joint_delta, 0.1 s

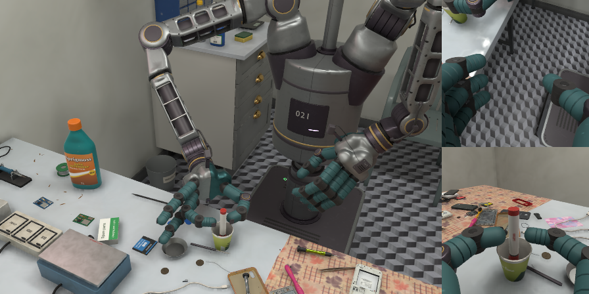R joints 56 85 36 102 94 39 -113, 788 -51 96, 74 67 -3, 67 -74 0, 29, tips 0 -30 208, 37 162 208, 0 27 211, -37 162 208. L joints 0 46 -27 132 -85 -45 88, 528 106 104, 26 -65 -71, -93 -37 -1, 96, tips 0 63 232, 37 -61 235, 0 -61 235, -37 -61 235. Torso joints 121. Camera 1512 293 873, -75 -37 -55, -45 89 1

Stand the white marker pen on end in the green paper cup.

R503495500506500500500510t500494500i500501499m500507500r500501499 L500500500500500500500501t500500500i500500500m500500500r500500500
